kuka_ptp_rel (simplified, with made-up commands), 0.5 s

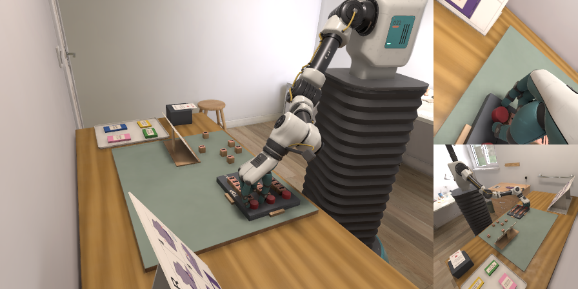R joints 22 31 61 -4 -67 63, 472 -591 52, 0 0 -100, 34 -94 0, 16, tips 15 24 125, 16 67 125, 7 43 66, -10 41 58, -21 41 53. Torso joints 436. Base. Camera 1091 -759 534, -89 9 -44, 9 100 2

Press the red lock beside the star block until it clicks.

PTP_REL {A1 -3.35, A2 2.65, A3 9.67, A4 3.04, A5 -6.86, A6 0.35}
GRIP(37.0)
SET_thumb({thumb_x -0.1, thumb_y -13.2, thumb_z -0.1})
SET_index({index_x 0.1, index_y 15.2, index_z 0.0})
SET_middle({middle_x 0.0, middle_y -0.3, middle_z 8.2})
SET_ring({ring_x 0.2, ring_y -1.1, ring_z 3.6})
SET_little({little_x -0.7, little_y -1.9, little_z 5.7})
